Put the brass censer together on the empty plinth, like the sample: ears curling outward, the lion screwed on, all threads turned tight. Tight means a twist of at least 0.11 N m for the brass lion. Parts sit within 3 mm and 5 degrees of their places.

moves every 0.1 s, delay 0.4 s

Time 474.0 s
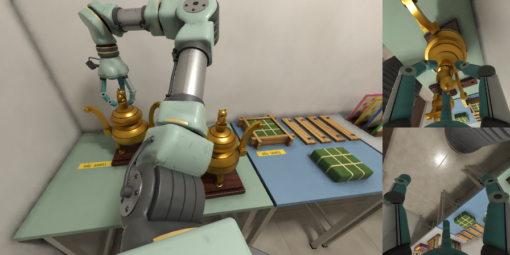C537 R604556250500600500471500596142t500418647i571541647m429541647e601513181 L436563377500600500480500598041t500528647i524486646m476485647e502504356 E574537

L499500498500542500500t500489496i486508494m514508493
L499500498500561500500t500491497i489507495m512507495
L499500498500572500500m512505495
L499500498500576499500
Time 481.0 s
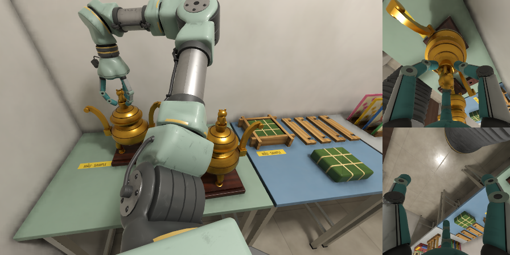C537 R604555250500600500471500596142t500418647i571541647m429541647e601513181 L436563377500600500502500600035t500525646i522487646m478487647e502504355 E574537

L499500498500575500500t500492497i490506496m511505495
L499499498500577500500t500491497m512506495
L499499498500577500500t500491496i489506495m513506494
L499499498500577500500t500490496i488507494m514507494e500499499
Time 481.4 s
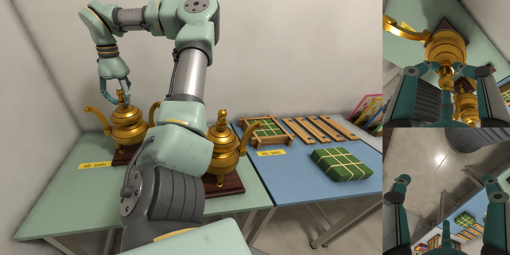C537 R604555250500600500471500596142t500418647i571541647m429541647e601513181 L436563377500600500531500595028t500522646i519489646m481490646e502504356 E574537

L499500499500577500500t500491496i488506494m513506494
L499499499500577500500i489506495
L499499499500577500500m512506494
L499499499500577500500
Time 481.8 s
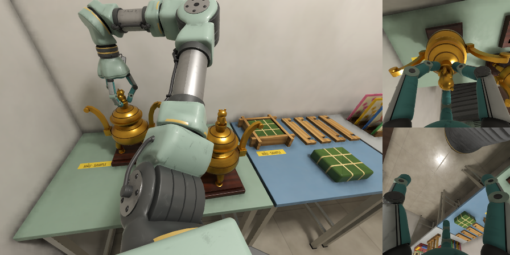C537 R604556250500600500471500596142t500418647i571541647m429541647e601513181 L436563377500600500592500539027t500521646i519489646m481490646e502505356 E574537

L499499499500577500500
L499499499500577500500
L499499499500577500500
L499499499500577500500
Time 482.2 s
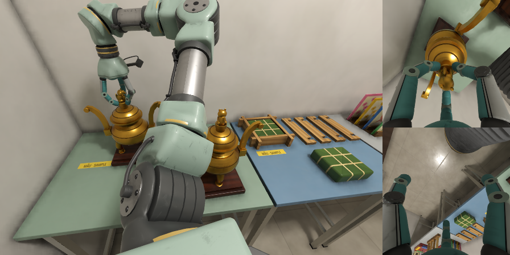C537 R604555250500600500471500596142t500418647i571541647m429541647e601513181 L436563377500600500589500454027t500521646i519490645m481490646e502504356 E574537

L499499499500577500500
L499499499500577500500
L499499499500577500500
L499499499500577500500
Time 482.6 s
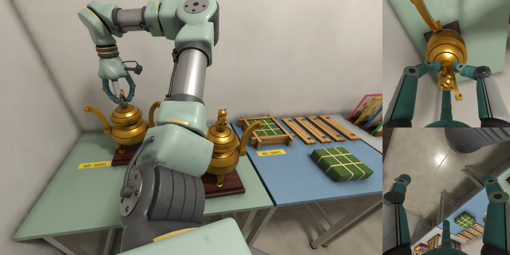C537 R604555250500600500471500596142t500418647i571541647m429541647e601513181 L436563377500600500521500402027t500521646i519490645m481490646e502505356 E574537

L499499499500577500500
L499499499500577500500e502499500
L500499499500577500500
L500499499500577500500
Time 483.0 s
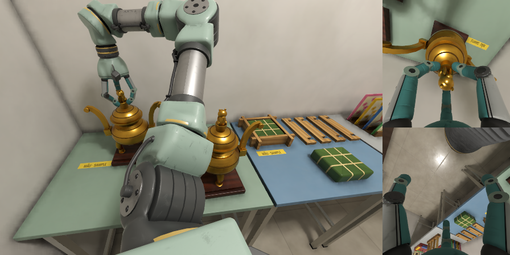C537 R604555250500600500471500596142t500418647i571541647m429541647e601513181 L436563377500600500447500415027t500521646i519490645m481490646e502505356 E574537

L500499499500573500500e503507504
L499499499500553500500
L499499499500529500500
Lt500490496i488506494m513507494
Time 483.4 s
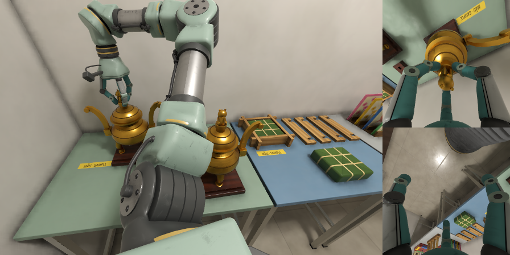C537 R604555250500600500471500596142t500418647i571541647m429541647e601513181 L436564377500600499401500487027t500521646i519490645m481490646e502505356 E574537

hold
hold
L499498499500498499500t500493497i491505496m510505496
L500497499500496499500t500498499i497502499m503502499
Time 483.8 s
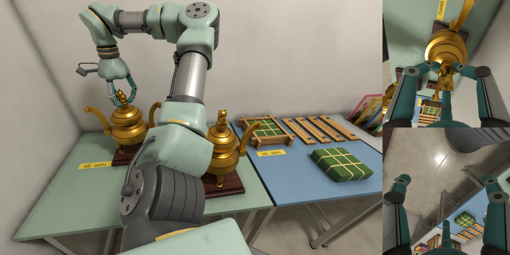C537 R605556250500600500471500596142t500418647i571541647m429541647e601513181 L436564377500600499420500560027t500521646i519490645m481490646e503507357 E574537

L500497498500491500500t500501500i501500500m499500500
L500498498500482500500t500502500i501499500m498499500
L499498498500464500500t500503500i502498500m497499500
L499498499500445500500t500503500i502498500m497499500
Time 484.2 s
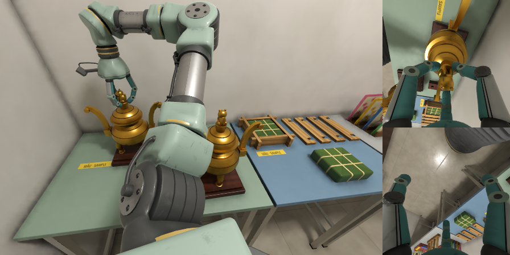C537 R604556250500600500471500596142t500418647i571541647m429541647e601513181 L436564377500600499421500561027t500521646i519489645m481489646e503507357 E574537

L499498499500432500500
L499499499500426500500t500502500i501499500m498499500
L500499498500425500500t500502500i501499500m499499500
L500499498500424500500m499499500
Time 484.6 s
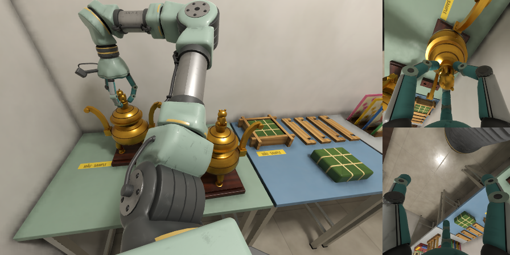C537 R604556250500600500471500596142t500418647i571541647m429541647e601513181 L436564377500600499411500546032t500524646i522489646m479488646e503507357 E574537

L500498498500424500500i501499501
L499498499500424500500t500501501i501499501
L499498499500425500500m499499501
L499499499500425500500
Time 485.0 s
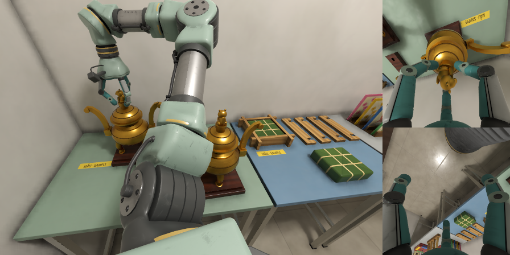C537 R604556250500600500471500596142t500418647i571541647m429541647e601513181 L436563377500600499409500458038t500527646i523487646m476487646e502506357 E574537

L500499499500425500500
L500499499500424500500
L499498499500424500500
L499498498500424500500
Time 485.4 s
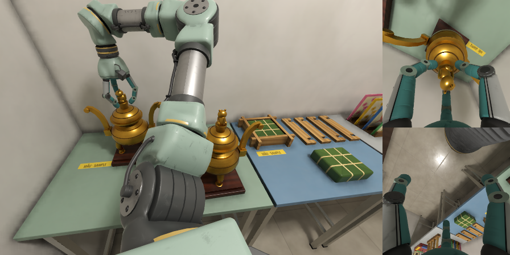C537 R604556250500600500471500596142t500418647i571541647m429541647e601513181 L436563377500600500473500404041t500528647i524486647m475486647e502505356 E574537

L499498498500424500500
L499499498500425500500
L499499499500425500500
L499499499500425500500
